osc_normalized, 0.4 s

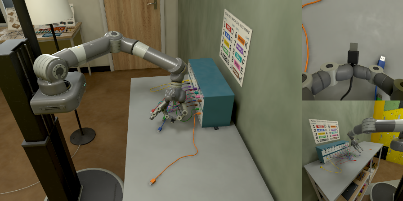R 624 -8 89, -13 -38 -91, -95 30 1, 0, tips 0 -11 159, 30 112 167, 0 9 161, -30 114 166. Base. Camera 510 -1015 893, 0 83 -55, 100 -4 -5

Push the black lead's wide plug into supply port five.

[-0.007, -0.003, -0.006, 0.000, 0.000, 0.000, 1.00, 0.000, 0.000, 0.000, 0.000, 0.000, 0.000, 0.000, 0.000, 0.000, 0.000, 0.000, 0.000, 0.000, 0.000, 0.000]
